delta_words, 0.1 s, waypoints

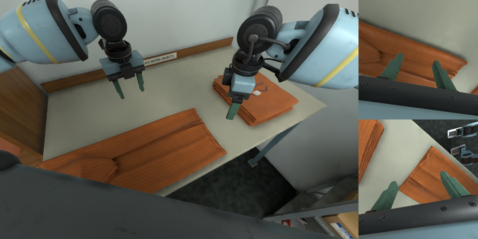R 162 321 316, 1 100 0, -24 0 -97, 89. L -165 326 384, 0 100 -1, 84 1 54, 62. Base. Head 12 52. Camera 1350, 0 78 62, 100 0 0

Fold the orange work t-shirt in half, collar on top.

R down 17 near 10 cw 6 close 6 L right 42 down 15 away 11 ccw 1 tipright 1 B500500500 E500500
